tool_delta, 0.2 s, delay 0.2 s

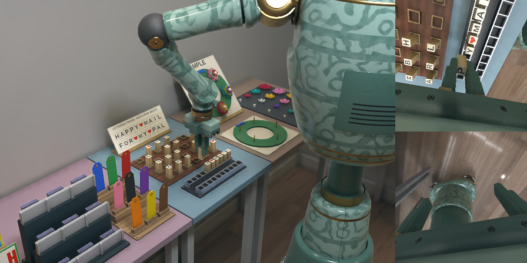R 634 838 1532, 0 100 0, 99 0 -10, 110. L 21 826 1359, 0 100 0, 75 1 -66, 15. Base. Camera 924, 0 49 87, 100 -1 0

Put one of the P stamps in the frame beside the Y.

R500500500 L491515507500500500485 B500500500
